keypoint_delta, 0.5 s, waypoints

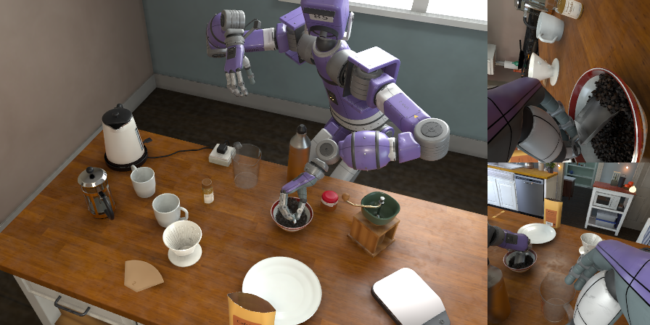R 10 821 1286, 39 91 -16, -37 0 -93, 60, tips 15 9 124, 21 84 126, 4 85 126, -12 84 122. L 148 1049 916, 1 78 -63, 100 -1 1, 5, tips 15 -37 124, 21 -56 125, 5 -58 125, -12 -52 121. Camera 1121, 0 67 74, 100 1 0

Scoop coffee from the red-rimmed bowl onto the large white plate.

R500500501498500494501500502t500500500i500500500m500500500r500499500 L507480455485540569495539569t502489497i499507497m499504498r500500500
